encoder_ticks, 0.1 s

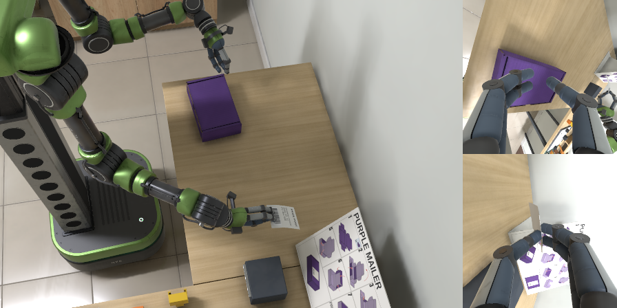R joints 41 3 96 19 -74 -40, 573 -497 935, 95 -5 -32, 32 -1 95, 0, tips 0 -4 145, 12 9 146, -12 9 146. L joints 4 6 95 69 -77 106, 569 86 935, 20 -49 -85, 32 -79 53, 20, tips 0 19 145, 12 -18 147, -12 -18 146. Torso joints 688. Base. Camera 285 -1038 2434, 13 46 -88, 97 -24 2
2517,2084,3139,2269,1203,1597,0,0,-4,145,12,9,146,-12,9,146,2096,2119,3124,2828,1174,3253,20,0,19,145,12,-18,147,-12,-18,146,688,0,0,2048

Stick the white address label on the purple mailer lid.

2394,2057,3170,2223,1238,1710,0,0,1,142,12,2,143,-12,3,143,2096,2117,3126,2828,1174,3253,20,0,18,146,12,-18,147,-12,-19,147,688,0,0,2048
